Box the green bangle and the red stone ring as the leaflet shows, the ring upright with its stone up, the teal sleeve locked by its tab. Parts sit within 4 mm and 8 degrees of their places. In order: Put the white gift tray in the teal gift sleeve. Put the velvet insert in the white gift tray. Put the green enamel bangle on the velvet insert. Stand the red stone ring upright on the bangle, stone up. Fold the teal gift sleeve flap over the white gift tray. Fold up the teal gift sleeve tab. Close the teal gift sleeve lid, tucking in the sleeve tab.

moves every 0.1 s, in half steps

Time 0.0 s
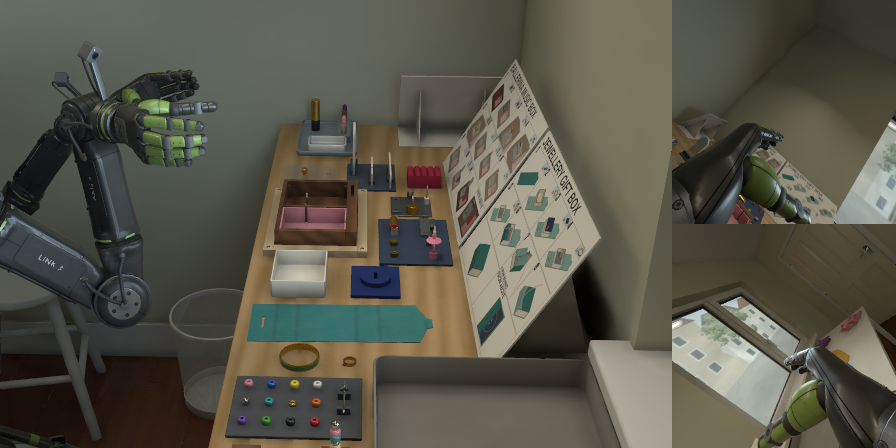C528 R454616552600492499499492400096t515488623i521606624m504606625r487607622l472604602e413698566 L422648663577490438446541426096t515512623i521394624m504394625r487393622l472396602e322722676

R497498499 L497498499
B503499496
B510495484
B520490468
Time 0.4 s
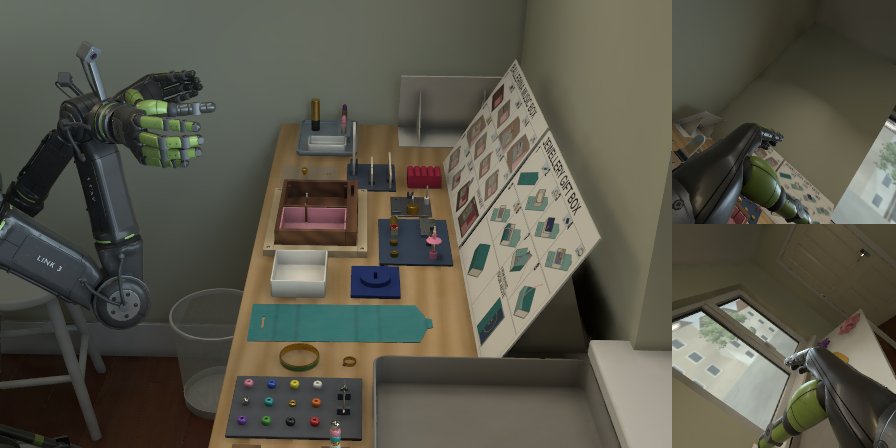C528 R454615548600491496495492400096t515488623i521606624m504606625r487607622l472604602e415698564 L425648660575489435444541428096t515512623i521394624m504394625r487393622l472396602e325722676

B529485453
B537481441
B542478434
B544476430
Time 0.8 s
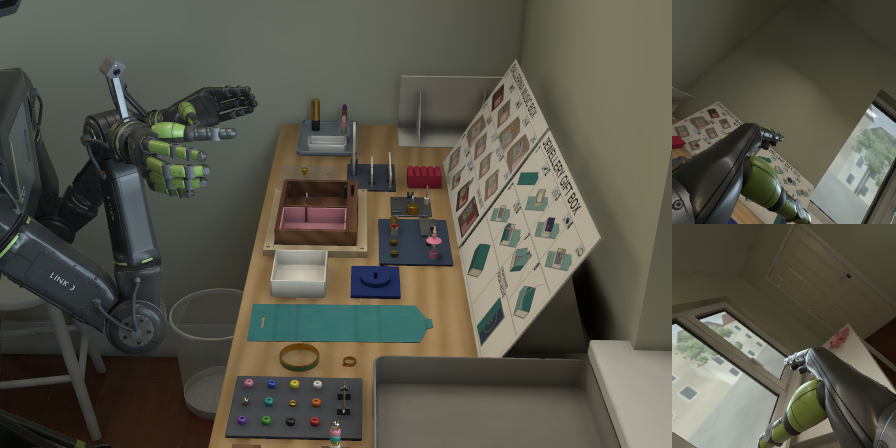C528 R462616522597492478478492403096t515488623i521606624m504606625r487607622l472604602e424698547 L454648638563490423432541439096t515512623i521394624m504394625r487393622l472396602e354722673

L499498498 B543476430
R497498497 B540478434
B536481441
B530484452
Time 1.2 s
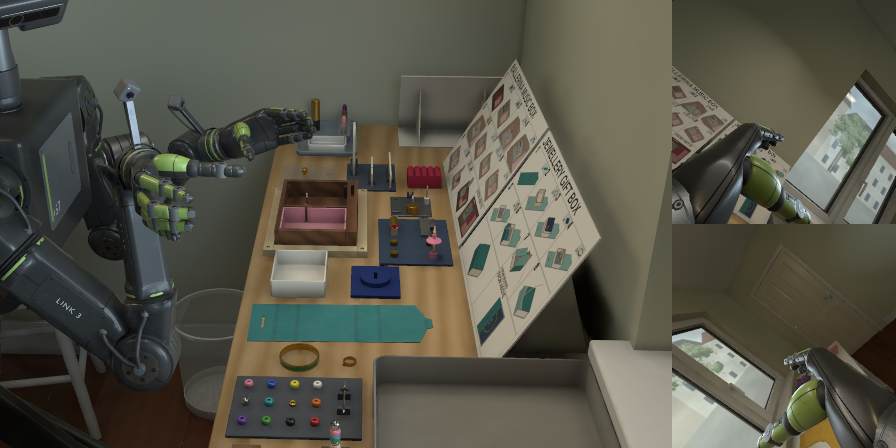C528 R464616494591492460460492409096t515488623i521606624m504606625r487607622l472604602e431698526 L477648609547490412422541453096t515512623i521394624m504394625r487393622l472396602e387722663

B521489467
B510495483
hold
hold
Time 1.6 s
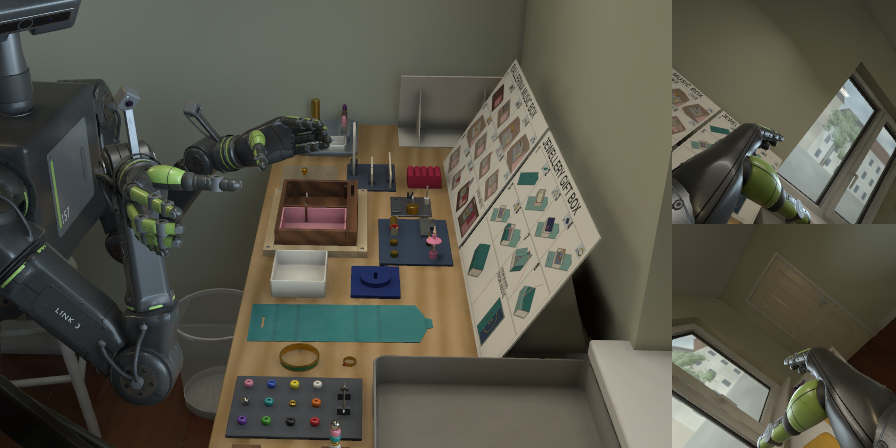C528 R463616488590491456456492411096t515488623i521606624m504606625r487607622l472604602e433698518 L481648602543490410420541457096t515512623i521394624m504394625r487393622l472396602e397722658

hold
hold
hold
hold
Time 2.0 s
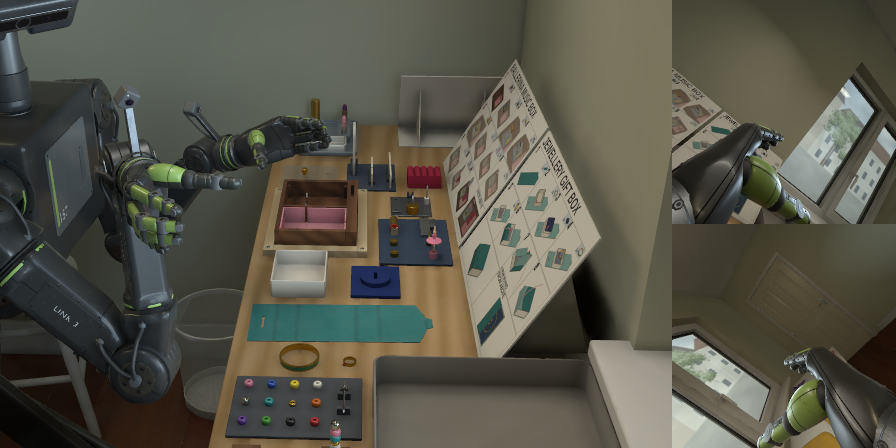C528 R463616488590492456456492411096t515488623i521606624m504606625r487607622l472604602e432698519 L482648602543490410420541457096t515512623i521394624m504394625r487393622l472396602e397722658

hold
hold
hold
Lt500504499i500495498m500498499
Lt498512494i500491495m500491495r500495497l500498498
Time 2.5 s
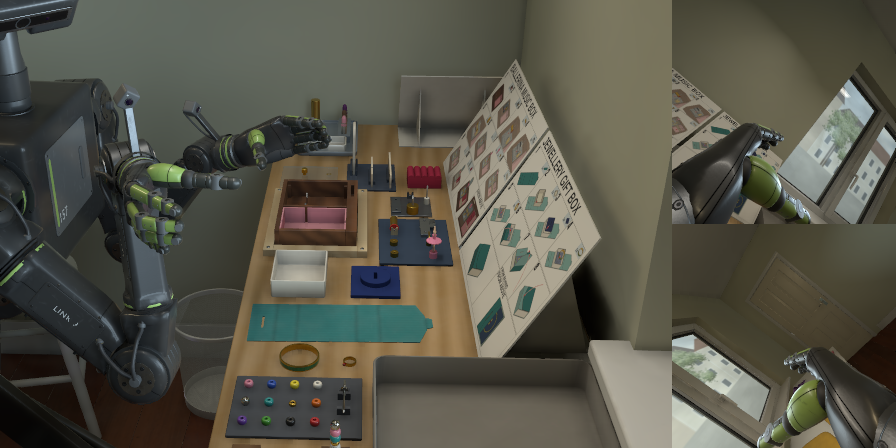C528 R463616488590492456456492411096t515488623i521606624m504606625r487607622l472604602e432698519 L482648603543490410420541457096t515513623i521393624m504393625r487393622l472396602e397722658

Lt501519489i500480487m500483489r500487492l499491494
Lt502519487i500480485m500481487r500483489l499487490
Lt500513489m500488491r500483487l497481483
Lt502507493i500493492m500491492
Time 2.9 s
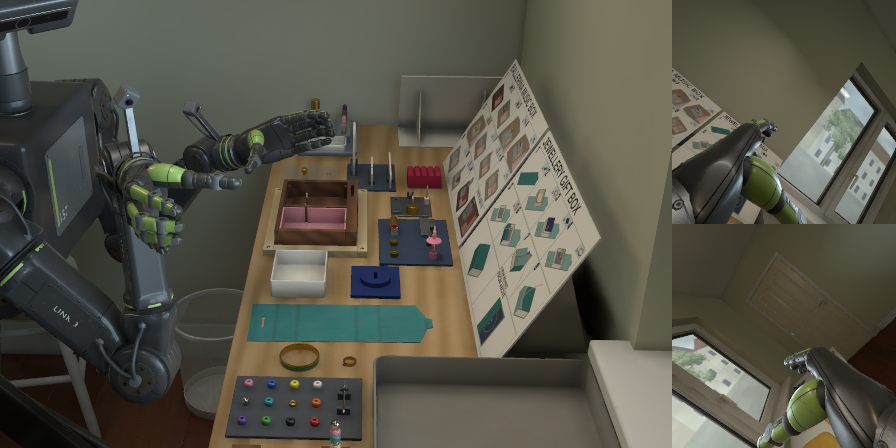C528 R463616488590492456456492411096t515488623i521606624m504606625r487607622l472604602e432698519 L482648603543490410420541457096t516534610i521373610m504374612r487377611l471383593e397722658

Lt499503497r500493494
Lt498501499i500499499l500497496
L499504503503500501500t499496504i500507506m500508507r500507506l503507507
L501520508511504507500t500488509i500512510m500512510r500512510l503510510
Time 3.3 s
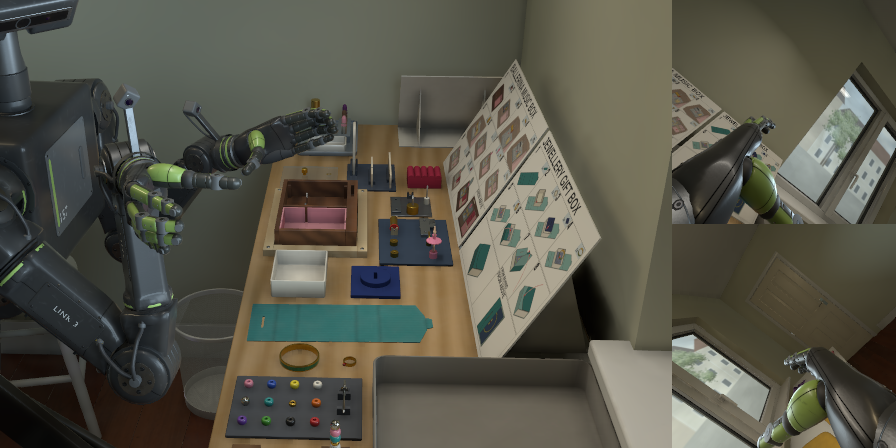C528 R463616488590492456456492411096t515488623i521606624m504606625r487607622l472604602e432698519 L482649603543490410419541457096t514536608i521372608m504371609r487371606l470377587e397722659

L503542518521508516500t501488509i500512510m500512510l501505506
L504568528535512525500t500491506i500505504m500505504r500505504l500502502
L505588537546514532500t500497502m500501500r500502501
L507598540549516535500t500500499i500503501m500502500
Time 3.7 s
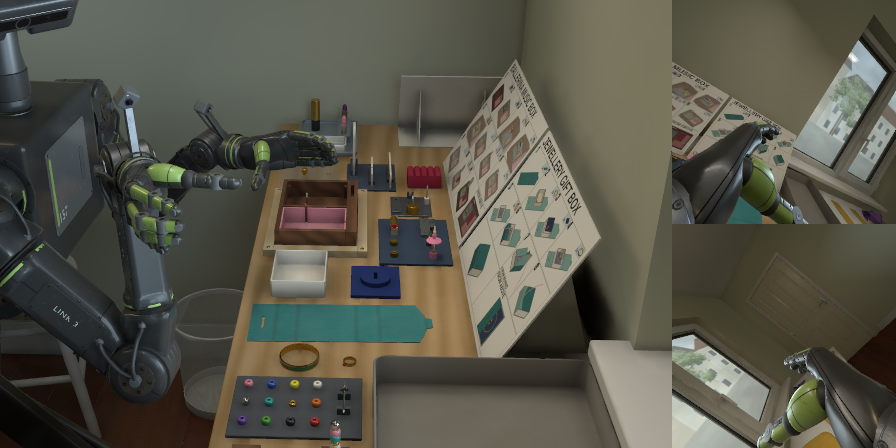C528 R463616488590492456456492411096t515488623i521606624m504606625r487607622l472604602e432698519 L482664608535519408410535473096t515523617i521382617m504382618r487382615l472385595e397712682

L508604540552516536500t500504497i500502501m500501501
L509604535554516535500t500499500
L511604534552516536500t500496502i500502501m500501500
L511600534549516535500t500485506i500507503m500504501
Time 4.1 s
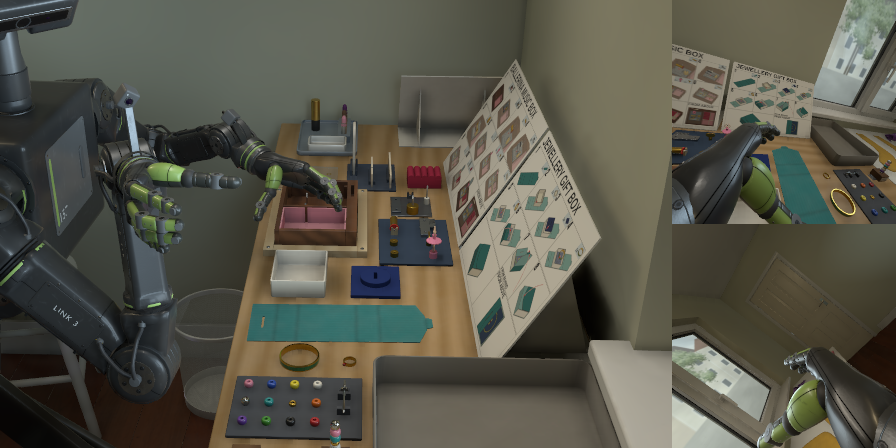C528 R463616488590492456456492411096t515488623i521606624m504606625r487607622l472604602e432698519 L484689617514559421401515494096t515523616i521384618m504383619r487382615l472386595e401691703

L507590531543514529500t500499501i500499500m500501500
L505568526528508517500t500496502i500501501m500502501
L503544520514504508500t500507498i500496499m500498500
L500520511i500498499
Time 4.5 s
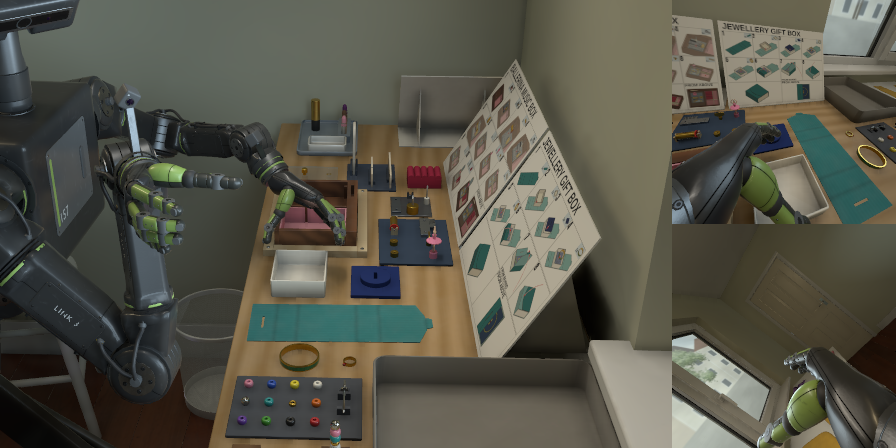C528 R463616488590492456456492411096t515488623i521606624m504606625r487607622l472604602e432698519 L485705624498576435400500503096t515518619i521386619m504385620r487382615l472386595e405686706

hold
Lt500502499
hold
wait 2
L497496497
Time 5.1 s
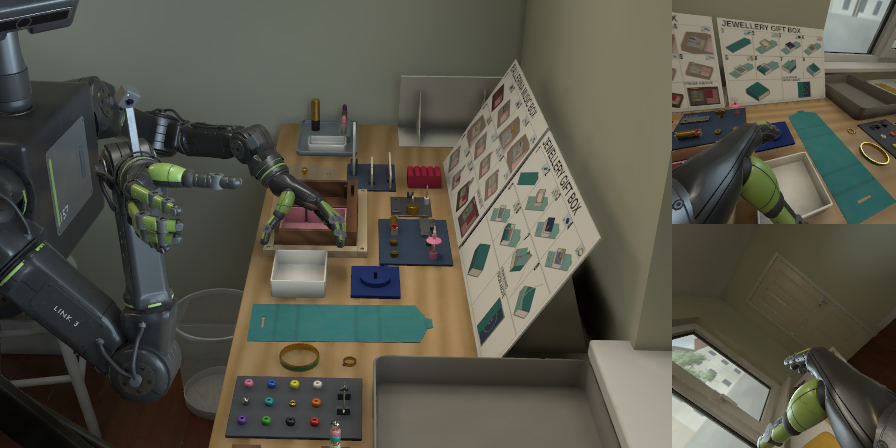C528 R463616488590492456456492411096t515488623i521606624m504606625r487607622l472604602e432698519 L485706625498576435400500503096t515523617i521384618m504384619r487382615l472386595e405685706

hold
hold
hold
L496512501501498502500
L495528504501498504500
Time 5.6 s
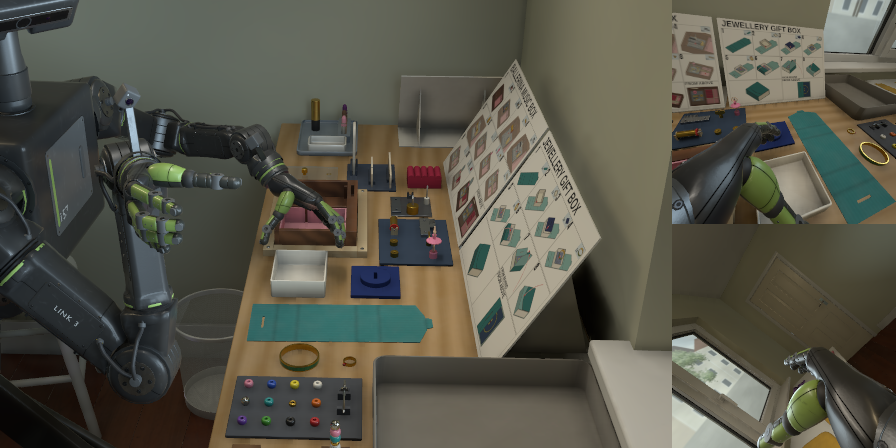C528 R463616488590492456456492411096t515488623i521606624m504606625r487607622l472604602e432698519 L485706625498577436400500502096t515523617i521384618m504384619r487382615l472386595e404686706

L491542505501498504500
L491548505503498503500
L495540504
L496528501
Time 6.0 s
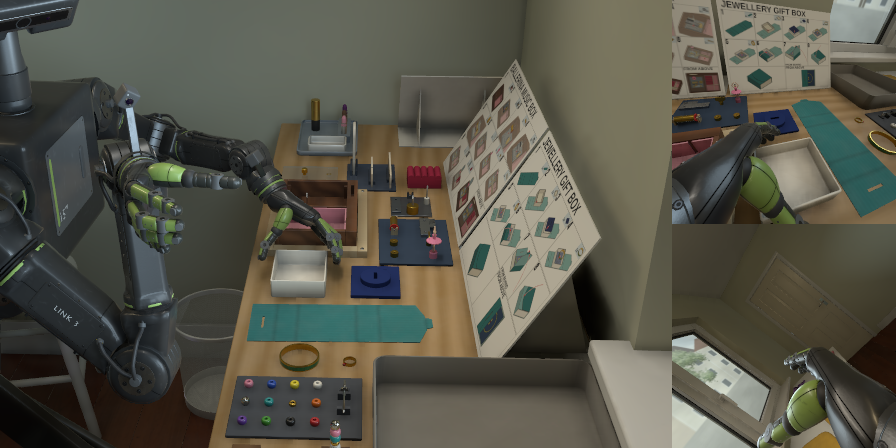C528 R463616488590492456456492411096t515488623i521606624m504606625r487607622l472604602e432698519 L484716626497577437400497501096t515523617i521384618m504384619r487382615l472386595e402688706

L497514499
L497504499
hold
hold
Lt500495503i500506504m500506504r500505504l500506504
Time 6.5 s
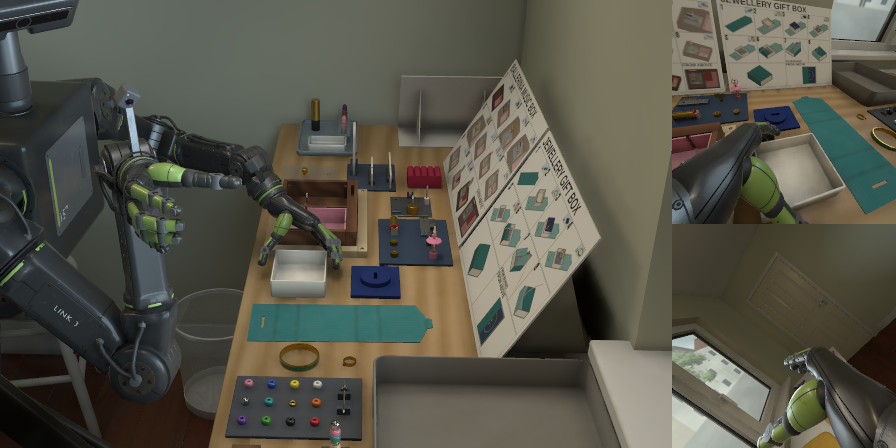C528 R463616488590492456456492411096t515488623i521606624m504606625r487607622l472604602e432698519 L483718626497577437400498501096t515523617i521384618m504384619r487382615l472386595e401688705

Lt500488506i500512507m500512506r500511507l500511508
Li500513507m500512505r500512506l500510507
Lt500487504i500514504m500512502r500513503l500510506
Lt500488502i500512502m500511501r500512501l500508505
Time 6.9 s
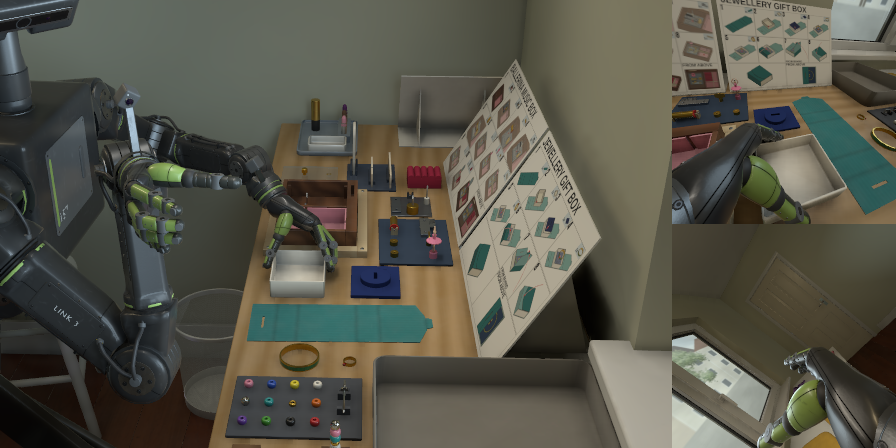C528 R463616488590492456456492411096t515488623i521606624m504606625r487607622l472604602e432698519 L483718626497577437400498501096t515512623i521396625m504396625r487395621l472397603e401688705

L499498498t500498501i500499500m500500501r500505500l500503502
Lt500494502i500497500m500499501l500495497
Lt499492502i500499500l501497498
Lt499491502i500503501m500501500l501500500
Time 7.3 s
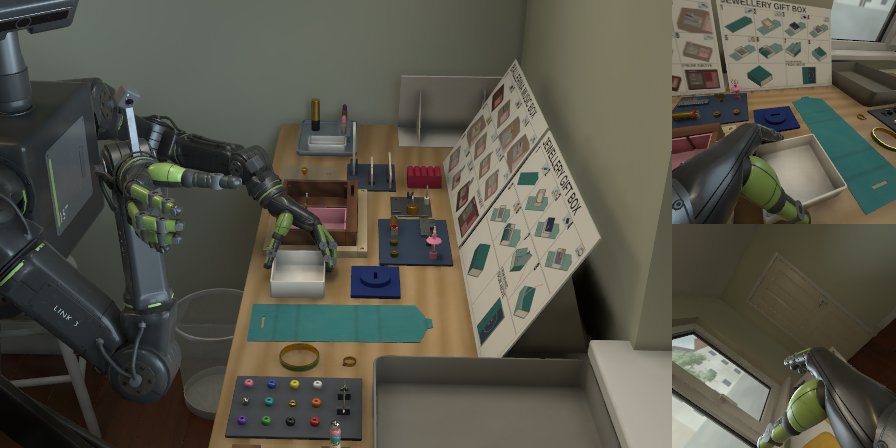C528 R463616488590492456456492411096t515488623i521606624m504606625r487607622l472604602e432698519 L483718626497577437400498501096t516511623i521396625m504397626r487398621l472398603e401688705

Lt498490503i500507502m500505500
Ll500501501
Ll500501500
Ll500499500
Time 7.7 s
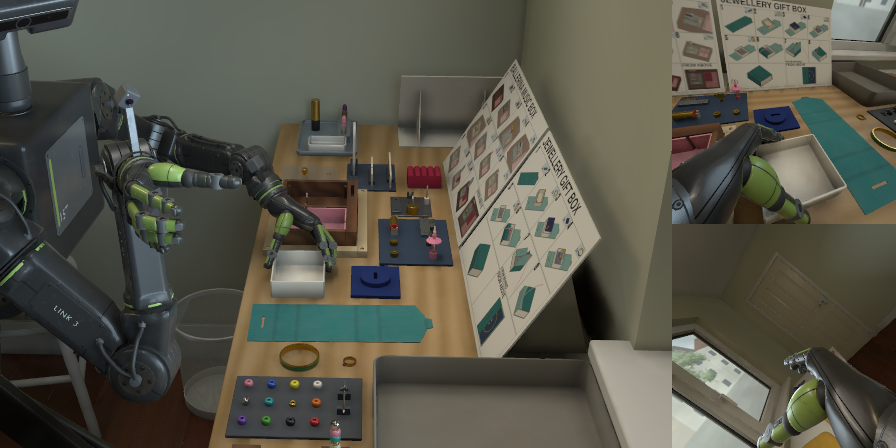C528 R463616488590492456456492411096t515488623i521606624m504606625r487607622l472604602e432698519 L483718626497577437400497501096t515511623i521397625m504398626r487398621l472398604e401688705

Li499504501r500502501l500496498
Ll500495497
Ll500498499
Ll500501501
L500500500
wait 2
L499478496
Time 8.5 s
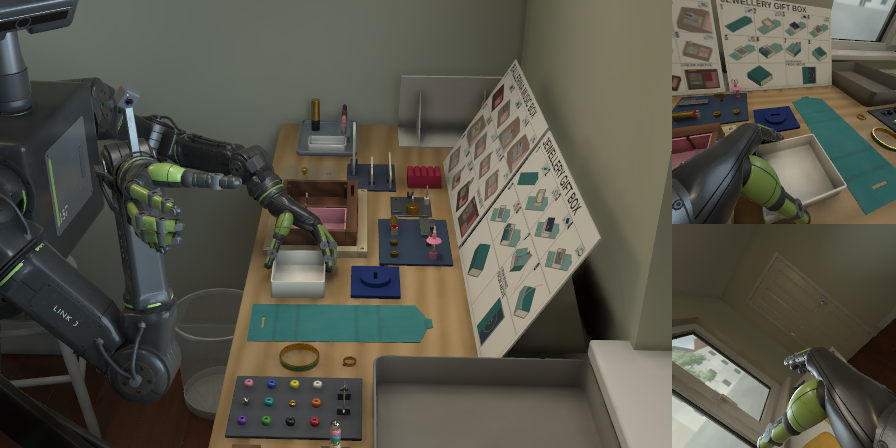C528 R463616488590492456456492411096t515488623i521606624m504606625r487607622l472604602e432698519 L484718626497577437400497501096t515511623i521397625m504398626r487398622l472396602e401688705

L502460489
L515460456
L529476419
L538488396500498500500
